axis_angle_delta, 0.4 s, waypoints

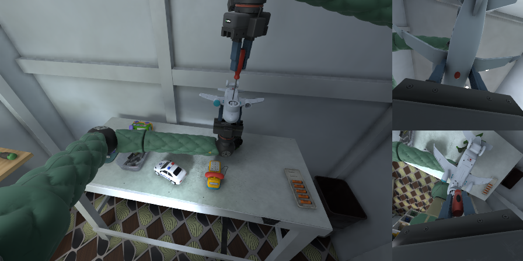R 628 -29 541, 2 2 -100, 63 -78 0, 22. L 650 -28 395, 0 0 100, 0 100 0, 51. Base. Head 9 39. Camera 149 13 685, 76 13 -64, 16 -99 0

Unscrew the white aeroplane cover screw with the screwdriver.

right position: -1.4 -2.6 3.7; rotation: 0.10 -0.58 -0.81 2.7; gripper: 0.0
left position: 0.1 0.1 0.2; rotation: 0.20 0.97 0.12 0.2; gripper: 4.1
base: 0.0 0.0 0.0
